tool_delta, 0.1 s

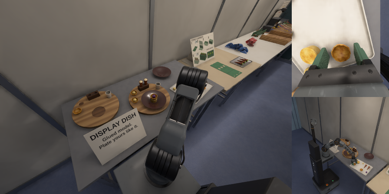R 355 625 621, 31 93 19, 51 0 -86, 70. Base. Head -35 47. Camera 657, 0 73 68, 100 0 0

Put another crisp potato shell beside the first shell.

R500501503500500500500 B500500500
